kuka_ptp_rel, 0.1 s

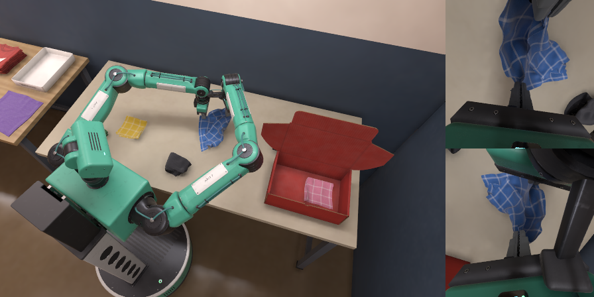R joints 112 28 -104 74 112 -91 -95, 689 -166 962, -2 4 -100, 66 75 2, 2. L joints 110 5 -105 71 113 -85 -3, 641 -54 915, 0 0 -100, -91 -42 0, 2. Torso joints 463. Base. Camera -82 -613 2019, 46 28 -84, 53 -85 1

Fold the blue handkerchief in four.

R: PTP_REL {A1 0.97, A2 -0.21, A3 -0.27, A4 0.92, A5 0.12, A6 -0.28, A7 -2.07}
R: GRIP(4.4)
L: PTP_REL {A1 1.17, A2 1.39, A3 0.06, A4 1.90, A5 0.50, A6 -0.27, A7 0.02}
L: GRIP(3.0)
